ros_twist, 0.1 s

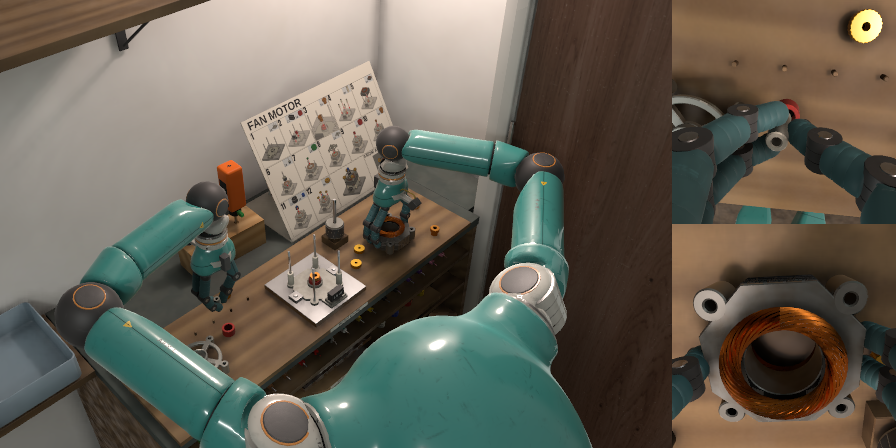R 544 -311 47, 0 0 -100, -18 98 0, 85, tips 0 -52 145, 12 51 147, -12 51 147. L 523 127 94, -1 5 -100, 22 -97 -5, 0, tips 0 10 145, 12 -6 146, -12 -9 146. Base. Camera -371 440 1046, 64 -42 -64, -56 -83 -1

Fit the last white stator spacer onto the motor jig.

right_twist: {linear: {x: 0.000, y: 0.000, z: 0.000}, angular: {x: 0.00, y: 0.00, z: 0.00}}
right_gripper: {position: 0.070}
right_thumb: {thumb_x: 0.000, thumb_y: 0.000, thumb_z: 0.000}
right_index: {index_x: 0.000, index_y: 0.000, index_z: 0.000}
right_middle: {middle_x: 0.000, middle_y: 0.000, middle_z: 0.000}
left_twist: {linear: {x: -0.059, y: -0.192, z: 0.085}, angular: {x: 0.01, y: -0.01, z: 0.15}}
left_gripper: {position: 0.000}
left_thumb: {thumb_x: 0.000, thumb_y: 0.000, thumb_z: 0.000}
left_index: {index_x: 0.000, index_y: 0.000, index_z: 0.000}
left_middle: {middle_x: 0.000, middle_y: 0.000, middle_z: 0.000}
cmd_vel: {linear: {x: 0.000, y: 0.000}, angular: {z: 0.00}}
